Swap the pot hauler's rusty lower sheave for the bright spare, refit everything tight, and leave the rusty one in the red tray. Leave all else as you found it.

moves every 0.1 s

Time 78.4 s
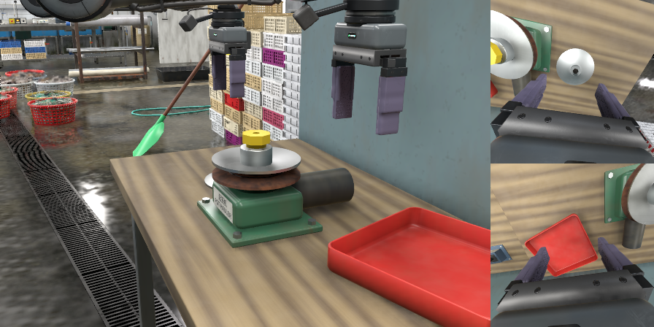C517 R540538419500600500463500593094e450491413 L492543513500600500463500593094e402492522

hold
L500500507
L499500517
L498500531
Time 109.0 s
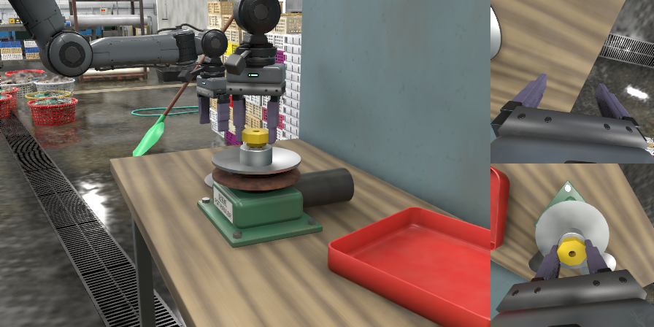C517 R505557468500600500401500513047e519459402 L481577581500600500448500586094e403524535

R500500500500446500500
R500500500500446500500
R500500500500445500500e502490502
R500500500500445500500
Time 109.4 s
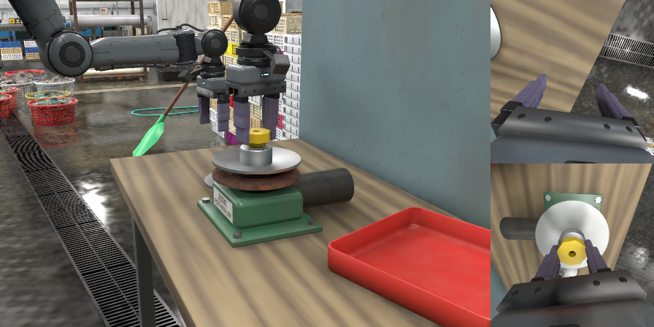C517 R505557468500600500424500435047e520456404 L480577581500600500448500586094e403524535

R500500500500445500500
R500500500500446500500
R500500500500446500500e501491506
R500500500500445500500
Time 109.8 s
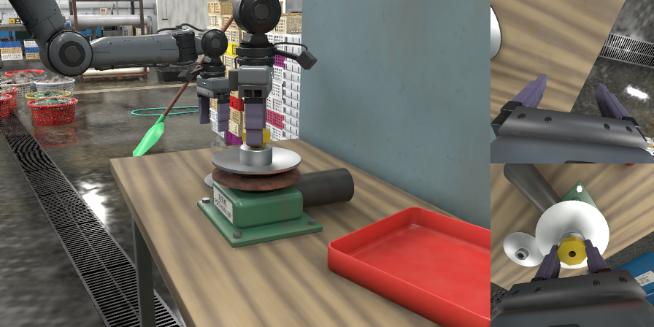C517 R505557468500600500496500400047e520453405 L481577581500600500448500586094e403524535

R500500500500445500500
R500500500500445500500e501491505
R500500500500445500500
R500500500500446500500
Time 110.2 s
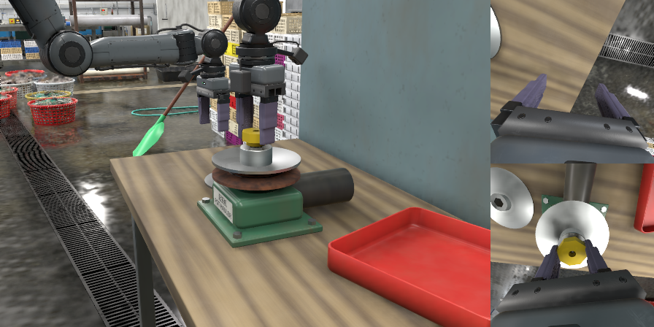C517 R505557468500600500572500430047e521449407 L480577581500600500448500586094e403524535

R500500500500446500500e501488507
R500500500500445500500
R500500500500445500500e500496502 Le500500499
R500500500500446500500e500501500
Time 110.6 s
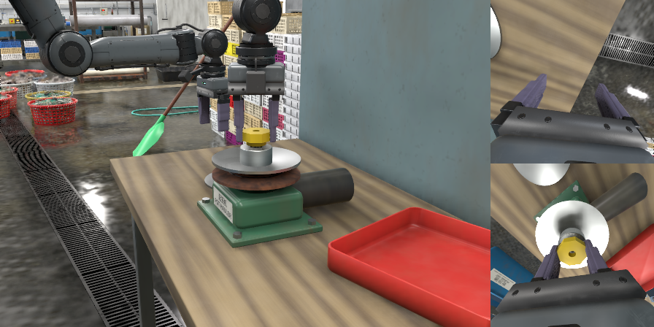C517 R505556468500600500600500506047e521445409 L481577581500600500448500586094e403524535

R500500500500446500500
R500500500500445500500e500501499 Le500500500
R500500500500445500500
R500500500500446500500
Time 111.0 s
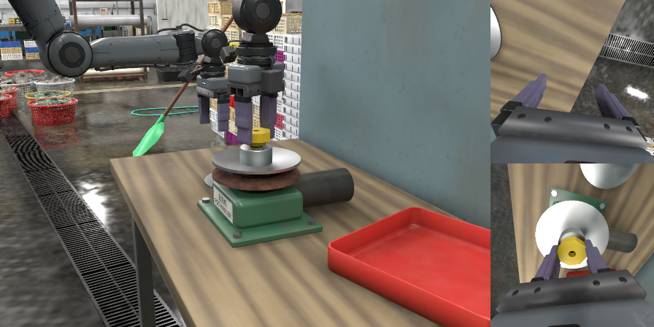C517 R505556468500600500563500578047e521445409 L481577581500600500448500586094e403524535

R500500500500448500500
R500500500500456500500
R500500500500468500500
R500500500500483500500
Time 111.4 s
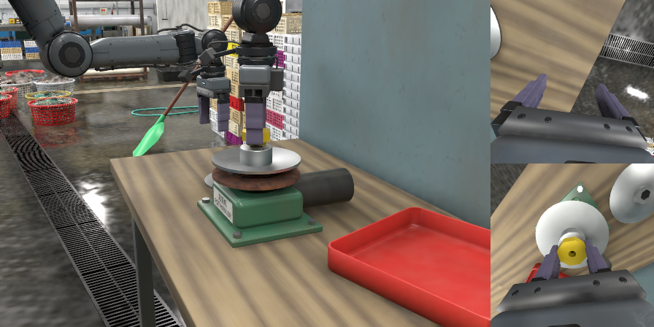C517 R505556468500600500513500599047e521442411 L480577581500600500448500586094e403524535

R500500500500494500500
hold
hold
R500500500500500500514
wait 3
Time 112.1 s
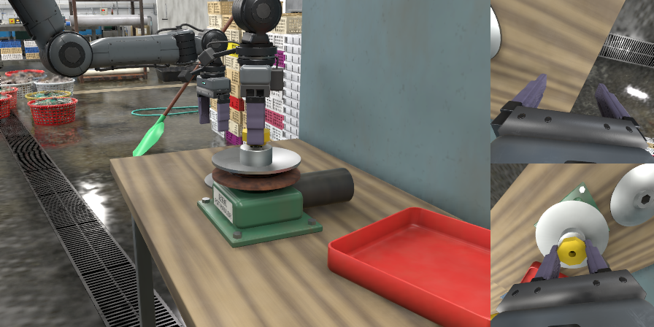C517 R505556468500600500508500600047e521442412 L480577581500600500448500586094e403524535

hold
hold
R500500500500503500500
R500500500500516500500
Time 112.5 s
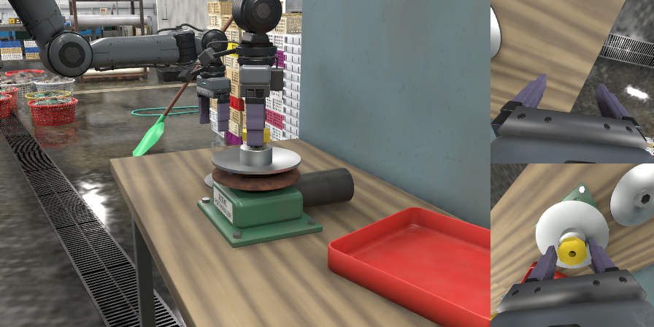C517 R505556468500600500509500600061e521442411 L480577581500600500448500586094e403524535

R500500500500531500500
R500500500500544500500
R500500500500551500500
R500500500500554500500e500508495
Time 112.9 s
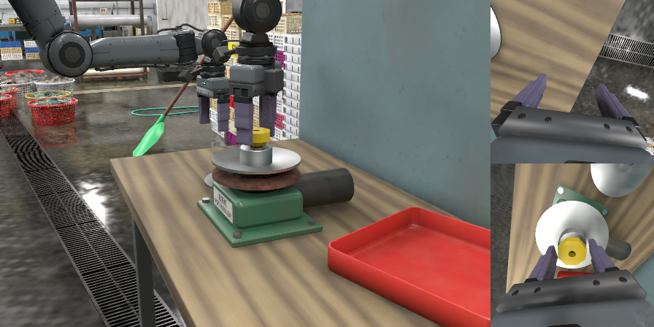C517 R505556468500600500565500576061e521446409 L480577581500600500448500586094e403524535

R500500500500554500500
R500500500500554500500
R500500500500555500500
R500500500500555500500
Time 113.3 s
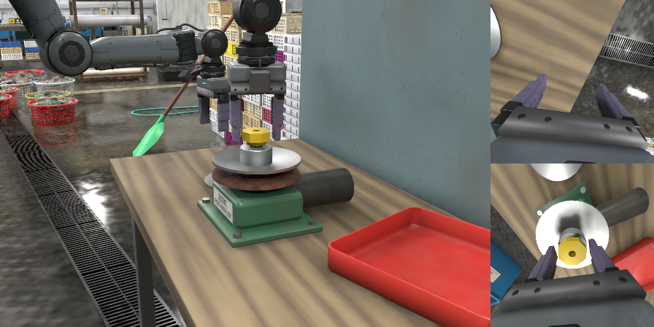C517 R505556468500600500600500503061e521450406 L480577581500600500448500586094e403524535

R500500500500554500500e499508497
R500500500500554500500
R500500500500554500500
R500500500500554500500e499506498
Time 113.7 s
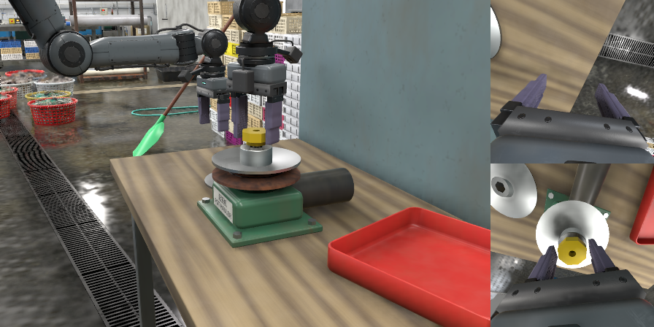C517 R505556468500600500570500428061e520454404 L480577581500600500448500586094e403524535

R500500500500555500500
R500500500500555500500
R500501500500554500500
R500500500500554500500
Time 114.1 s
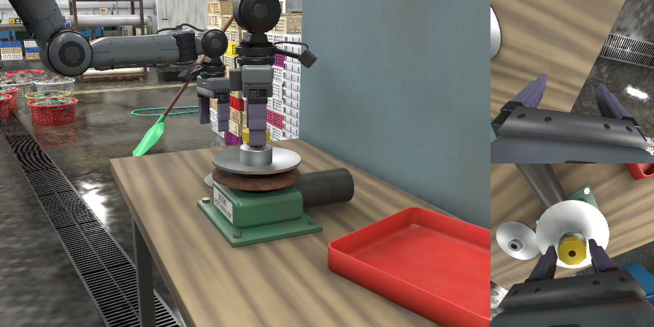C517 R505556468500600500494500400061e520457403 L480577581500600500448500586094e403524535

R500500500500555500500e499505499
R500500500500554500500
R500500500500554501500e499504500
R500500500500555501500e501496501
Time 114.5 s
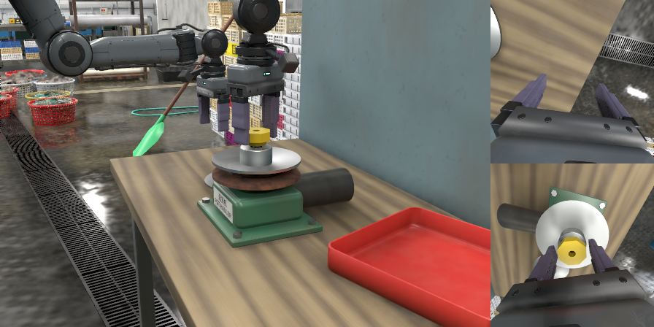C517 R505556468500600500422500437061e519460402 L480577581500600500448500586094e403524535

R500500500500555500500
R500500500500554500500
R500500499500554500500e500499500
R500500500500554500500e501495503
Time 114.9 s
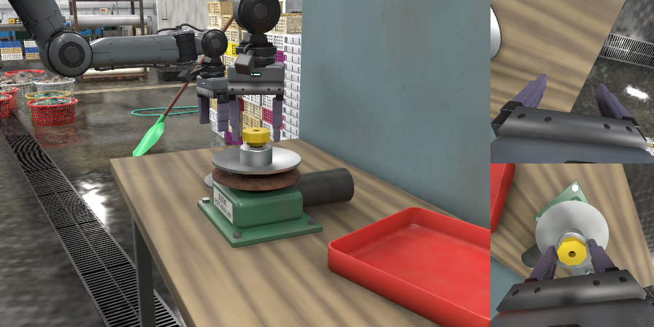C517 R505556468500600500401500515061e519459402 L480577581500600500448500586094e403524535

R500500501500553500500
R500500500500544501500
R500500500500532501500e499503499
R500500499500517500500
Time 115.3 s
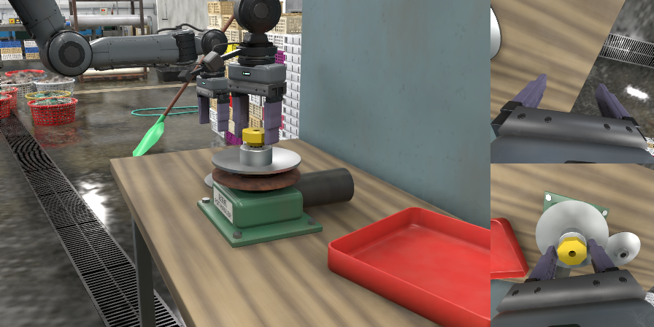C517 R505556468500600500432500573061e519460402 L480577581500600500448500586094e403524535

hold
hold
hold
R500500501500500500476
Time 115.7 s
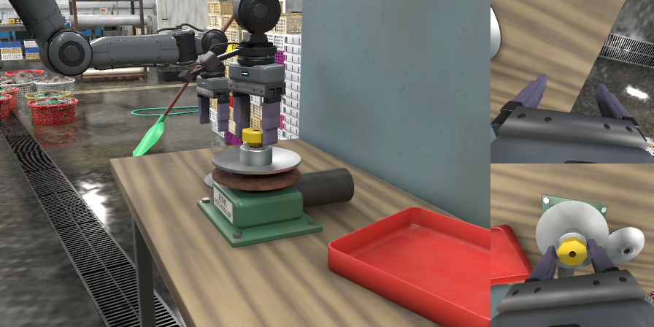C517 R505556468500600500435500576061e519461401 L480577581500600500448500586094e403524535

hold
R500500500
hold
hold
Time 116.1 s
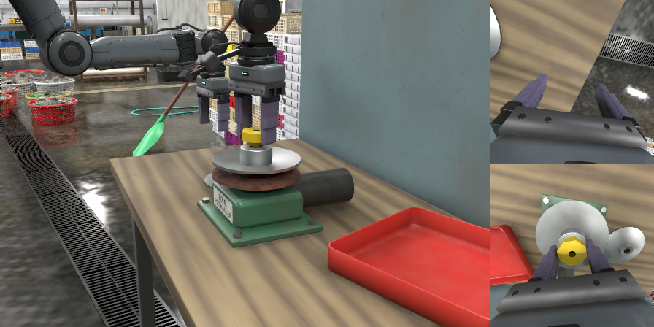C517 R505556468500600500435500576053e519461401 L480577581500600500448500586094e403524535

hold
hold
hold
R500500500500497500500
R500500500500484500500
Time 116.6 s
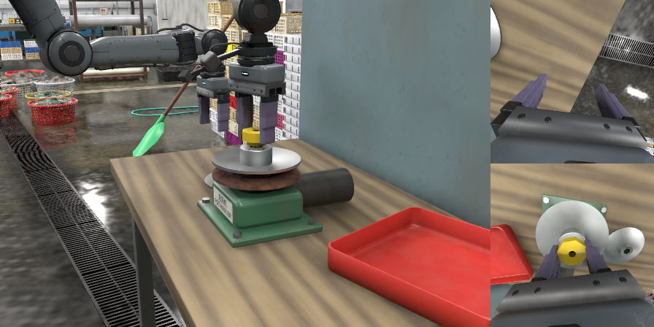C517 R505556468500600500434500575047e519461401 L480577581500600500448500586094e403524535

R500500500500469500500
R500500500500456500500e502492504
R500500500500449500500
R500500500500446500500
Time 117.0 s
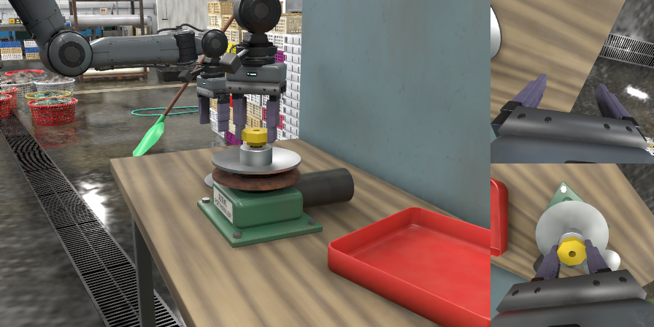C517 R505556468500600500403500523047e520458403 L481577581500600500448500586094e403524535

R500500500500446500500e501493504
R500500500500446500500
R500500500500445500500e502489506
R500500500500445500500
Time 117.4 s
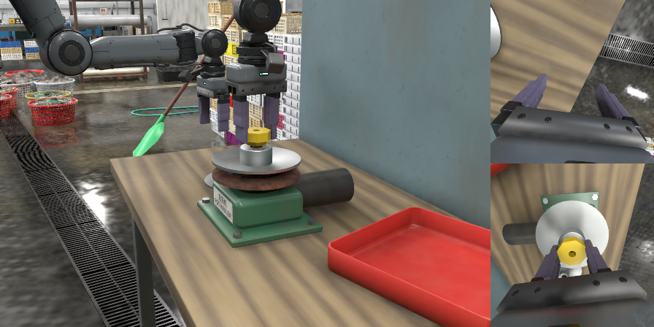C517 R505556468500600500417500444047e520454404 L480577581500600500448500586094e403524535

R500500500500446500500
R500500500500446500500
R500500500500445500500e501492504
R500500500500445500500
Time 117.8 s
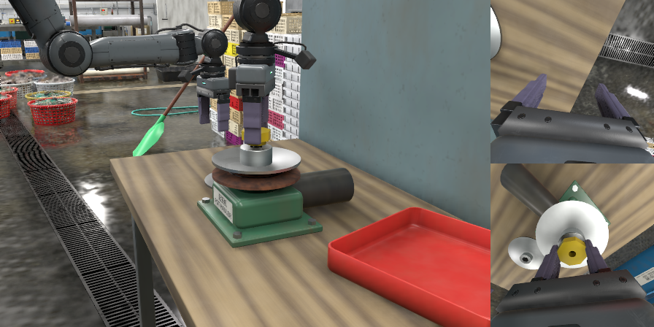C517 R505556468500600500486500401047e521451406 L480577581500600500448500586094e403524535

R500500500500446500500e501489506
R500500500500446500500
R500500500500445500500
R500500500500445500500
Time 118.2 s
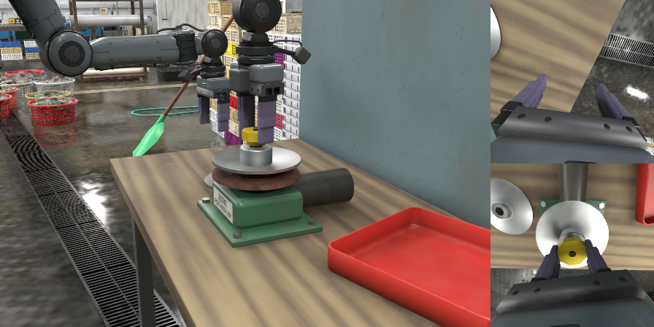C517 R505556468500600500564500423047e521447408 L480577581500600500448500586094e403524535

R500500500500446500500
R500500500500446500500e501498501
R500500500500445500500
R500500500500445500500
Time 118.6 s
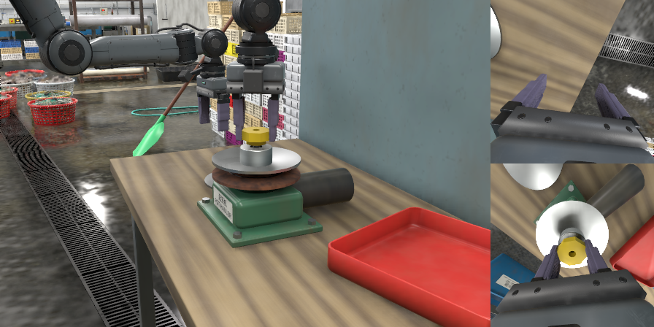C517 R505556468500600500600500495047e521445409 L480577581500600500448500586094e403523535

R500500500500446500500e500501499
R500500500500446500500
R500500500500446500500e500501499
R500500500500445500500e500502499
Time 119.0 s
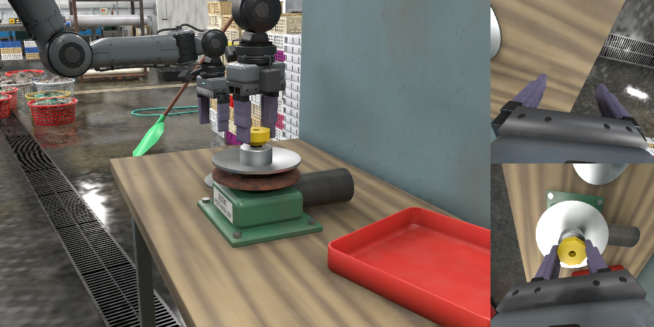C517 R505556468500600500578500563047e521445409 L480577581500600500448500586094e403524535

R500500500500447500500
R500500500500457500500
R500500500500468500500
R500500500500482500500
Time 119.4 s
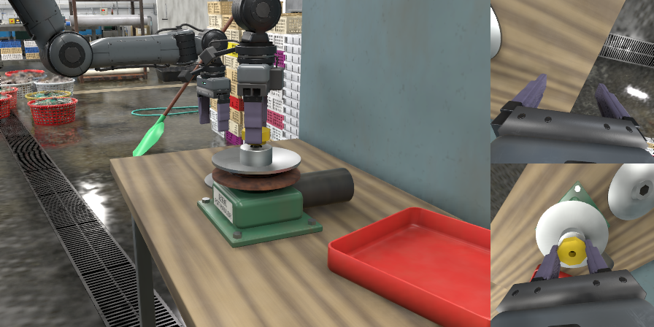C517 R505556468500600500513500599047e521443410 L481577581500600500448500586094e403524535

hold
hold
R500500500500500500514
hold
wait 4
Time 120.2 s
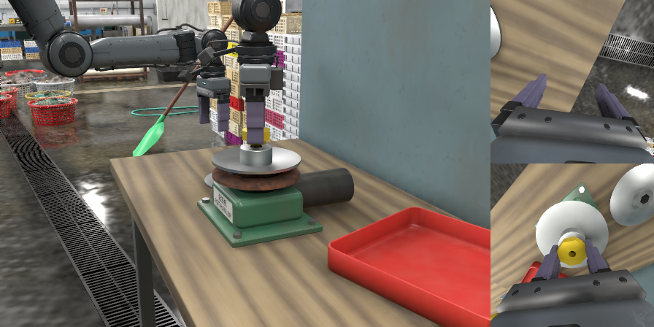C517 R505556468500600500508500600047e521443410 L480577581500600500448500586094e403524535

hold
hold
R500500500500503500500
R500500500500515500500
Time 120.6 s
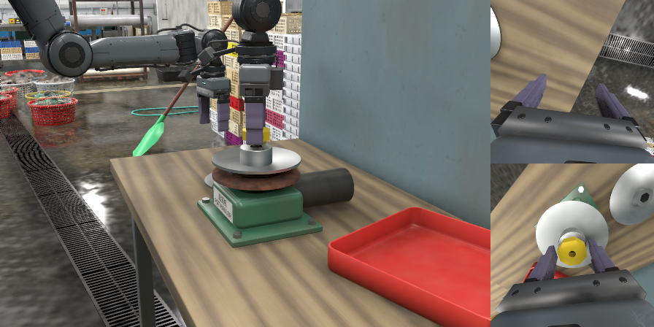C517 R505556468500600500513500599061e521443410 L480577581500600500448500586094e403524535

R500500500500529500500
R500500500500540500500
R500500500500547500500
R500500500500550500500e500506497
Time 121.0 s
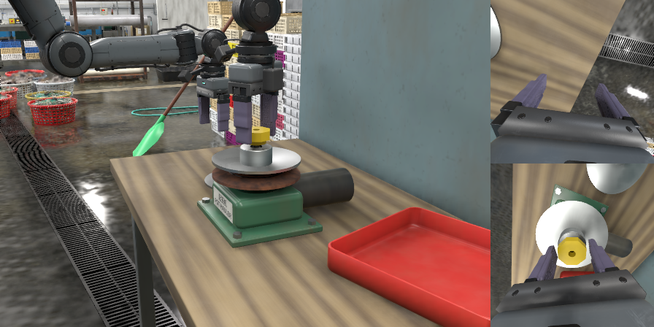C517 R505556468500600500569500572061e521447408 L480577581500600500448500586094e403524535

R500500500500550500500
R500500500500550500500
R500501499500550500500
R500500500500550500500
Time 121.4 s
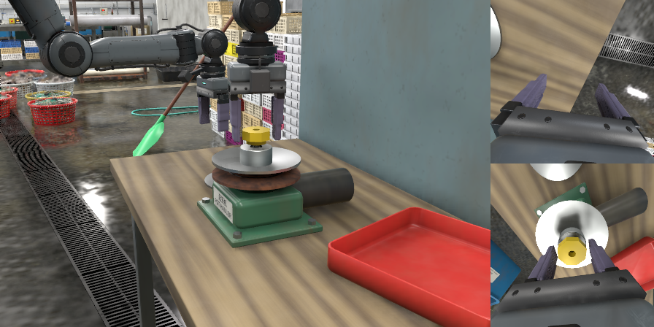C517 R505556468500600500600500504061e521450406 L480577581500600500448500586094e403524535

R500500500500550500500
R500500501500551500500e499507498
R500500500500551500500
R500500500500550500500
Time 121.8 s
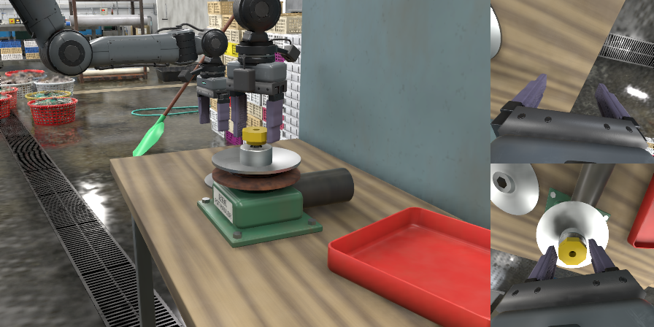C517 R505556468500600500574500433061e520454405 L481577581500600500448500586094e403523535

R500501499500550500500e499507496
R500500500500550500500
R500500501500550500500
R500500500500550500500e499505498
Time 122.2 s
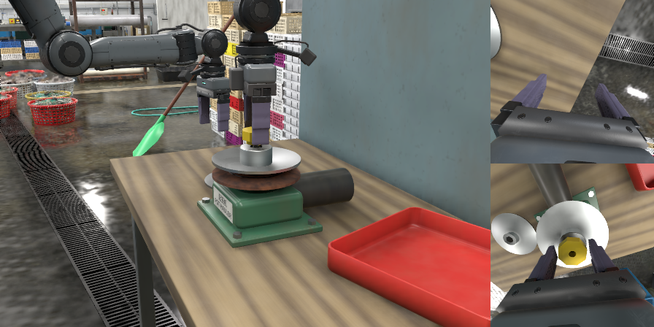C517 R505556468500600500507500400061e520457403 L480577581500600500448500586094e403524535

R500500500500550500500
R500500500500550500500
R500500500500549500500
R500500500500540500500e500500501
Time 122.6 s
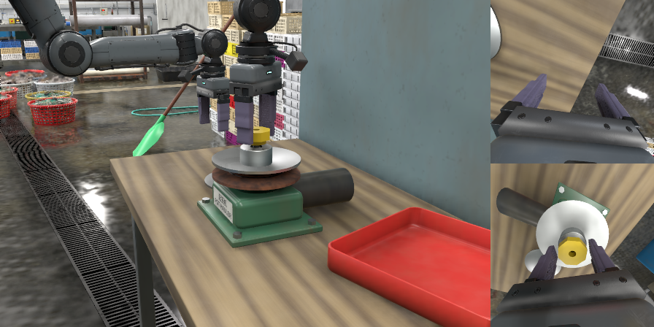C517 R505556468500600500438500421061e519460402 L480577581500600500448500586094e403524535

R500500500500529500500e502491503
R500500500500516500500
hold
hold
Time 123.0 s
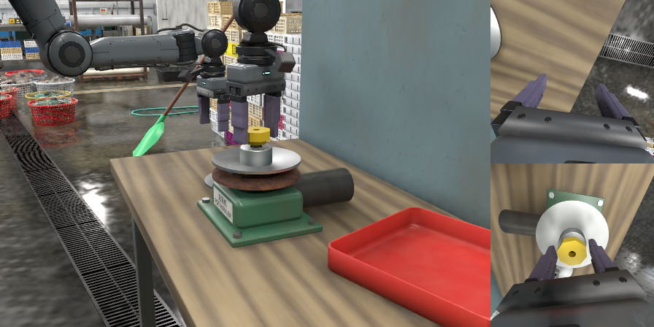C517 R505556468500600500424500435061e520458402 L480577581500600500448500586094e403524535

R500499500500500500500
hold
hold
R500500500500500500476
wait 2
